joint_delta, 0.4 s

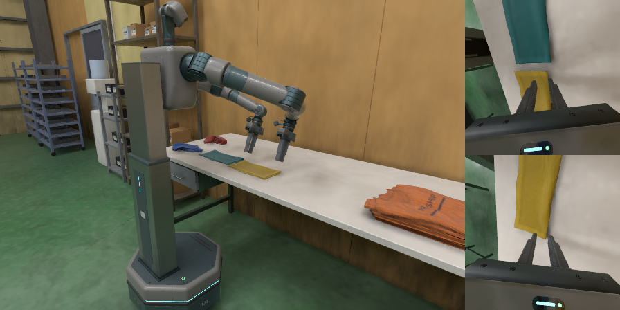R joints 57 57 -81 94 -96 91 -54, 458 -415 878, -40 -1 -92, 92 0 -40, 30. L joints 74 -12 -111 63 107 -74 -19, 456 -177 878, -40 0 -92, 92 0 -40, 30. Torso joints 855. Base. Camera -738 -1289 1356, 66 69 -30, 72 -69 -1

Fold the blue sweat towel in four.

R499510503518494491508500 L509508498530485516523500 B500500500
